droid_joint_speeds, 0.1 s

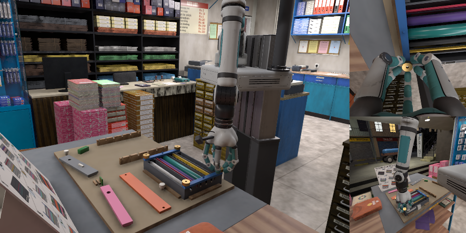R joints -59 46 118 -1 16 -170, 283 370 79, 0 0 -100, -65 -76 0, 30, tips 0 -23 146, 22 -8 147, 14 18 146, -14 19 147, -22 -7 146. Torso joints 886. Base. Camera 689 1080 485, -30 -91 -27, -95 31 2

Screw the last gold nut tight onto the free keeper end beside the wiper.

[0.05, -0.02, 0.04, 0.25, -0.07, -0.22, 0.83, 0.000, 0.031, 0.010, -0.038, 0.019, 0.005, -0.026, -0.026, 0.010, 0.020, -0.028, 0.000, 0.027, 0.007, 0.010, 0.000, 0.000, 0.000, 0.00]
